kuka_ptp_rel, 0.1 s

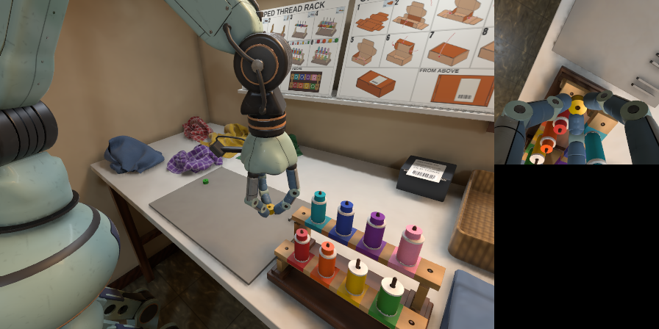R joints 54 24 109 10 43 -61, 265 -375 947, 0 1 -100, 100 0 0, 15, tips 0 -15 146, 15 9 146, -12 7 146. Torso joints 274. Base. Camera -17 -615 1228, 62 64 -46, 69 -72 -8

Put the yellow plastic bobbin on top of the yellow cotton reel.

PTP_REL {A1 1.49, A2 2.33, A3 -4.24, A4 -0.02, A5 1.88, A6 -1.25}
GRIP(0.4)
